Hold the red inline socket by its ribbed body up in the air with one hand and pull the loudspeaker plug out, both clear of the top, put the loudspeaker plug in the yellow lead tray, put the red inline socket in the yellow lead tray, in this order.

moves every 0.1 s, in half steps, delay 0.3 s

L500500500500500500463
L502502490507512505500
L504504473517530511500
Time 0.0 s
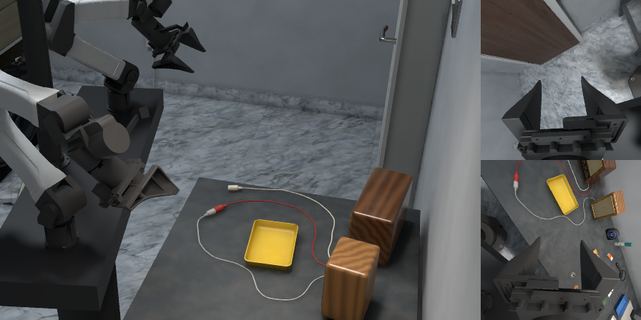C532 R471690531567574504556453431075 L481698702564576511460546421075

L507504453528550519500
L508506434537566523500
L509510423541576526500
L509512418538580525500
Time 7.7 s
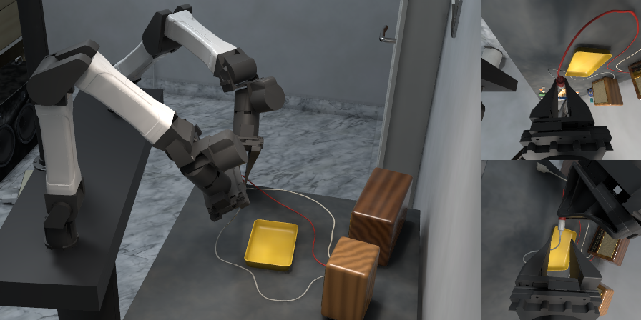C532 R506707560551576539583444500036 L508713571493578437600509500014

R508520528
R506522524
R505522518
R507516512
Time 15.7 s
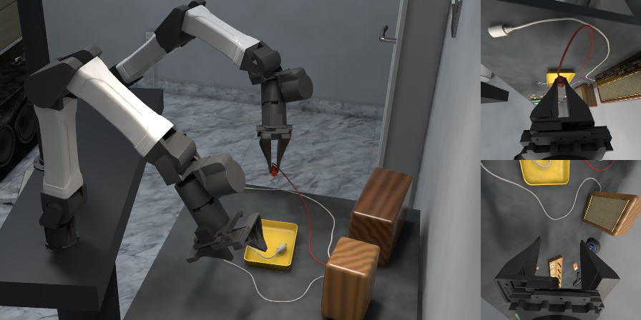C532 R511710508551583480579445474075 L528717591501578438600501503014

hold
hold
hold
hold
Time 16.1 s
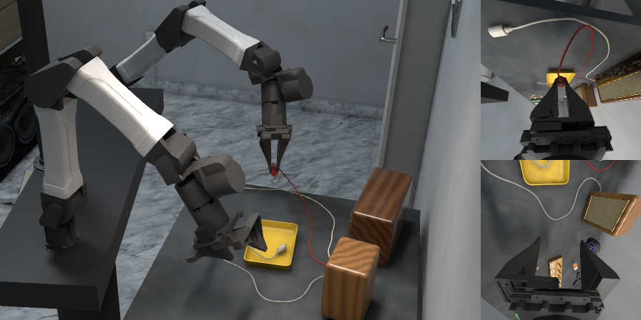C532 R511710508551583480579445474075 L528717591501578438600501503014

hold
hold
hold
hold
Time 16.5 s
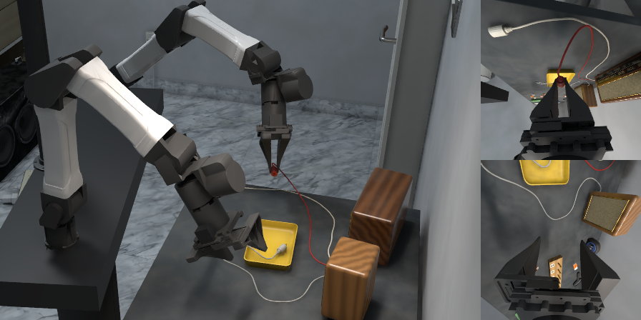C532 R511710508551583480579445474075 L528717591501578438600501503014

hold
hold
hold
hold
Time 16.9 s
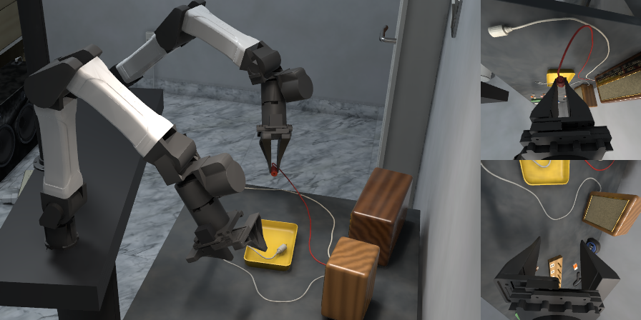C532 R511710508551583480579445474075 L528717591501578438600501503014

L501486477497506490500
L501488450497514481500
L500492419498518471500
L498502394501522468500
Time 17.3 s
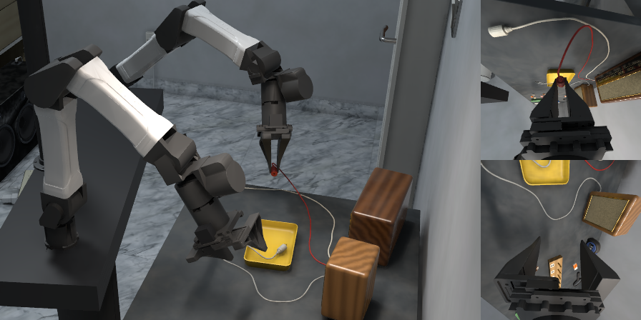C532 R511710508551583480579445474075 L528717591501578438600501503014

L495516383505524466500
L492528387506524468500
L490540395506524469500
L489544411506522469500
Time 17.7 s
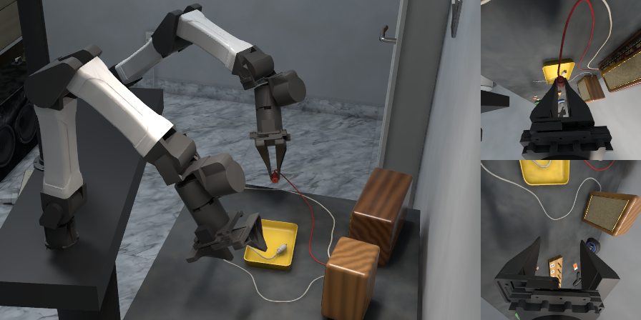C532 R511710508551583480579445474075 L528715577507577437599485492014

L490536438506520472500
L496524462504516478500
L497522477
L497526495
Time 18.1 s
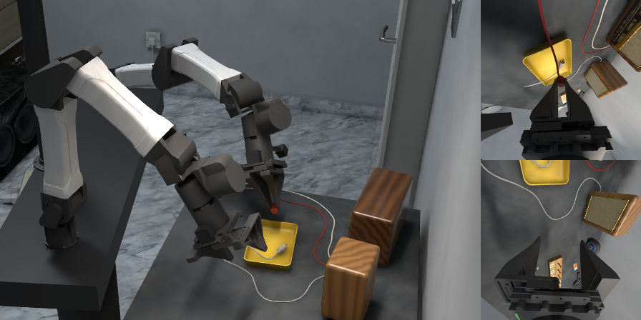C532 R511710508552583480579445474075 L526723556513577438591465476014

hold
hold
hold
L503520505
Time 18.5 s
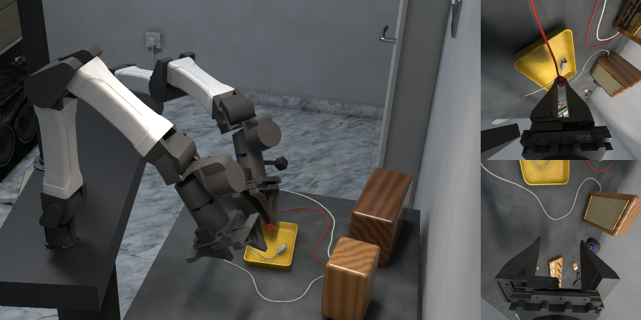C532 R511710508552583480579445474075 L525725551517576437585456470014

L499542512
L495546512
L499540507
L502534504
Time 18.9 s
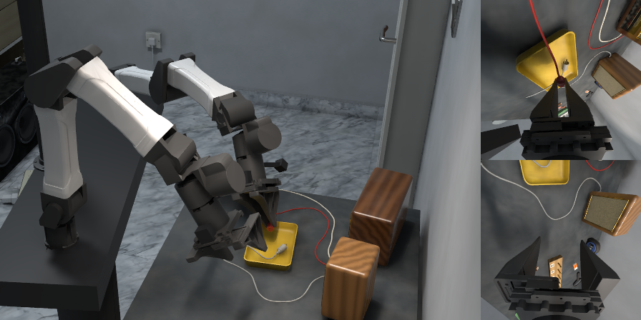C532 R511710508552583480579445474075 L525728551516577438585457469014

L504528503
L506524506
L501520506
hold
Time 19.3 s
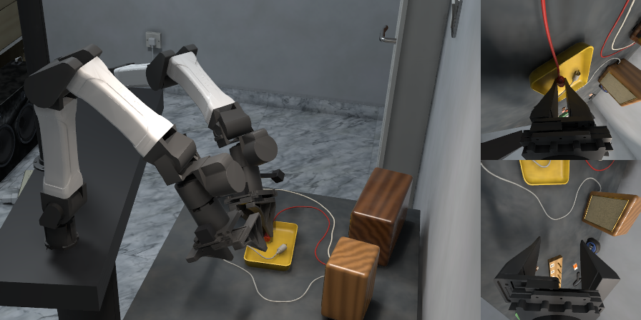C532 R511710508552583480579445474075 L524735552517577438585457469014

hold
L498512510505500502515
L498502508
L498502513
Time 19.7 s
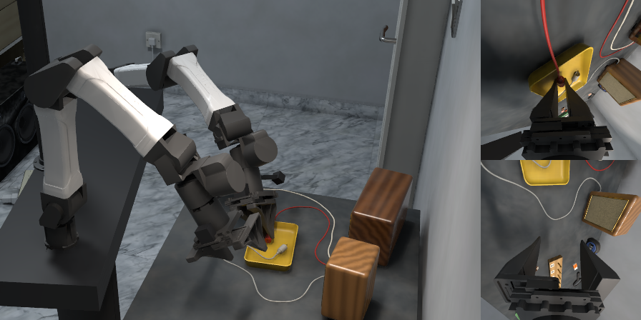C532 R511710508552583480579445474075 L525735552517576437584455470014

L499502514
L497484515
L490464523
L484438538
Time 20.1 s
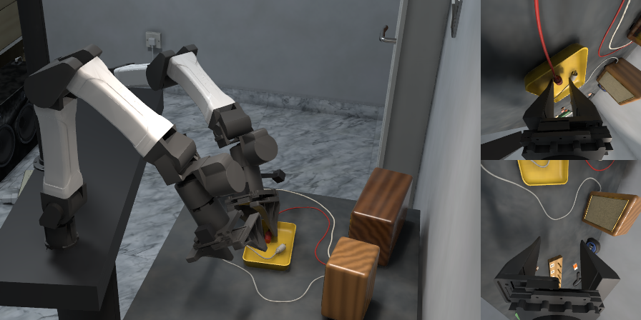C532 R511710508552583480579445474075 L524734552517576437584456469029

L476418553500500500540
L468414567499500498540
L461422575499500498540
L451442583500500500540
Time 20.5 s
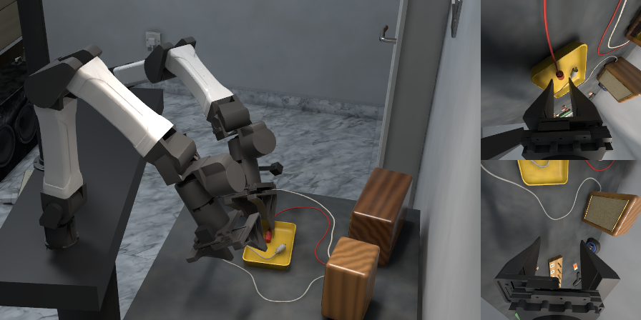C532 R511710508552583480579445474075 L523729556517577439585457469029

L446458583501500502540
L454474567501500502533
L470482545
L484490525
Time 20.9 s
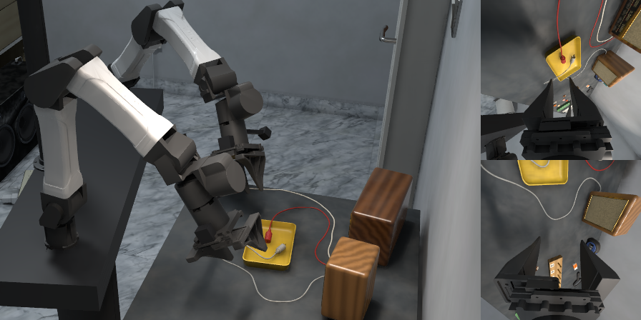C532 R511710508552583480579445474075 L516714570518577438584456469042

hold
hold
hold
hold
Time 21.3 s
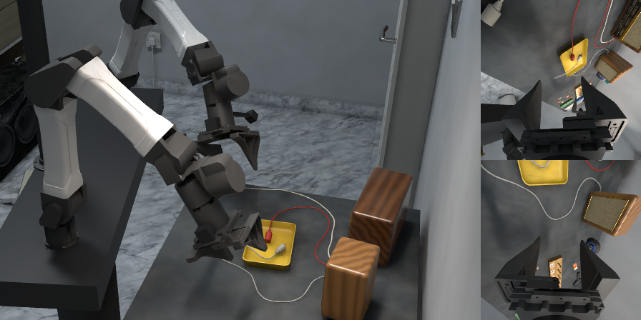C532 R511710508552583480579445474075 L509711580517577439585457469075

hold
hold
hold
hold
